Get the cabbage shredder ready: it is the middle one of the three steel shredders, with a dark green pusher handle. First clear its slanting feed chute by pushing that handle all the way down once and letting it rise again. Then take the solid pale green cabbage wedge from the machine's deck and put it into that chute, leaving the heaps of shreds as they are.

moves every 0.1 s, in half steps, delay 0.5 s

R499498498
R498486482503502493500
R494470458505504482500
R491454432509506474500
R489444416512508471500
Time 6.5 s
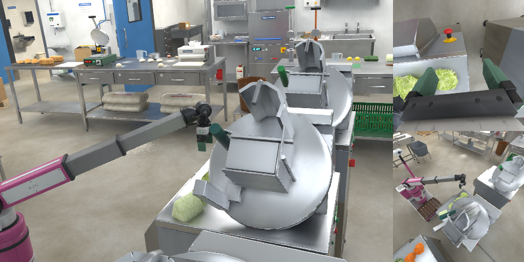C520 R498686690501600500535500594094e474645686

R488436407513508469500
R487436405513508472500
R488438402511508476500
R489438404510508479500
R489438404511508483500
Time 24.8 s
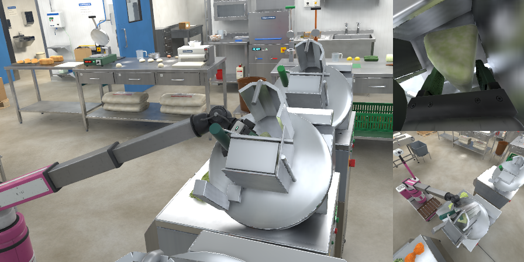C520 R548634559569540439537552577067e492624594

R493530476503514522500
R494524480504510517500
R496516486502508511500
R497506492502504506500
R498504497
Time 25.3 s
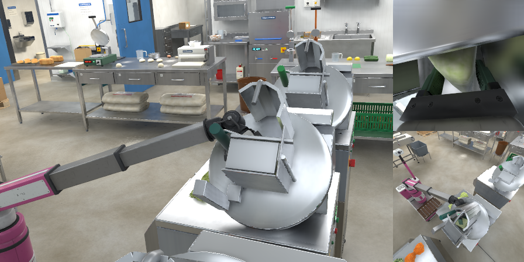C520 R548646551545555430533563570067e503627590

hold
hold
R499502496497498499515
hold
hold
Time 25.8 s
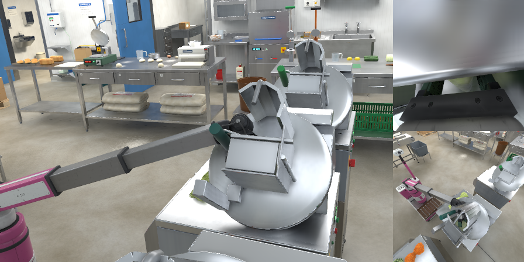C520 R547651547531562428530565569067e509629587

hold
R500494500499498496500
R500484507499494491500
R503474515496490483500
R504466521496488479500
R503456529496484476500
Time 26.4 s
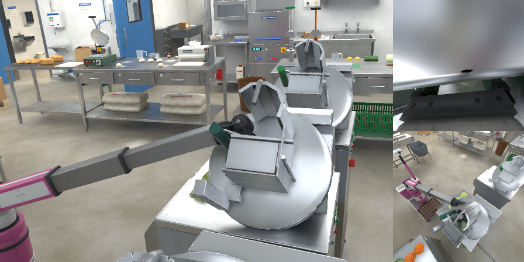C520 R547652547531562428530566569082e509630587

R497446535496482472500
R486440543494482473500
R471438550493484478500
R453440555492486484500
R440446554493490490500
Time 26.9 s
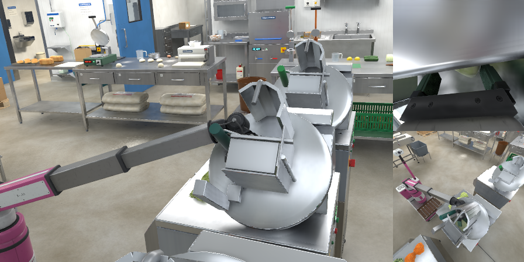C520 R548648549541557429532564570082e505628589

R431454551494492494500
R427462549495494496500
R421468543496496498500
R416474539497498499500
R415482538498498501512
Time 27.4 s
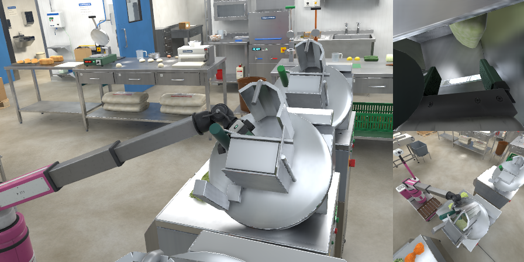C520 R543633561561543433535561571082e490622598

R412486537
R411488535
R412492534499500498500
R422494530
R431494527
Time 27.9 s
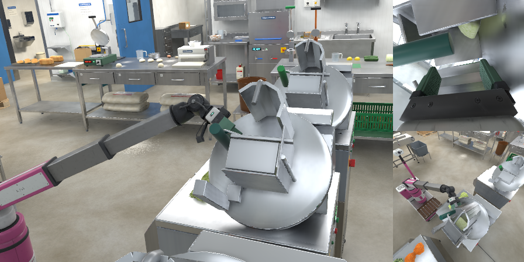C520 R523624573565538435533563570082e469616609

R452496518
R477498508
hold
hold
hold
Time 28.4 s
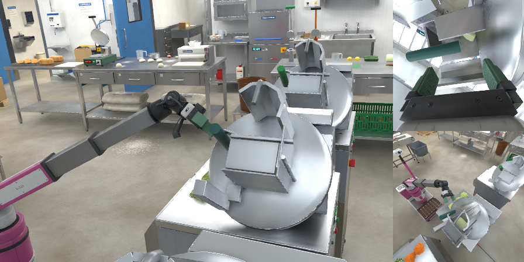C520 R501622583566537435533564570094e447615618

hold
hold
hold
hold
hold
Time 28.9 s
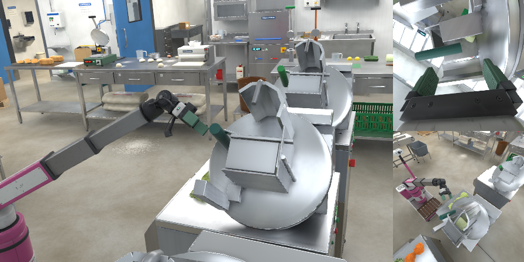C520 R495621586566537435533564570094e441615620

hold
hold
hold
hold
hold
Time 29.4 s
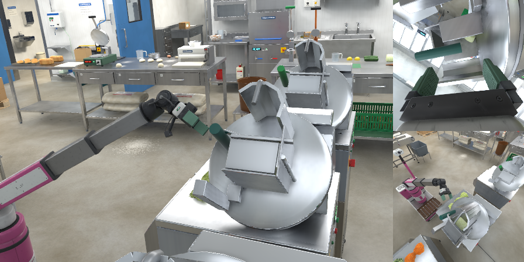C520 R495622586566538435533564570094e441615620

done
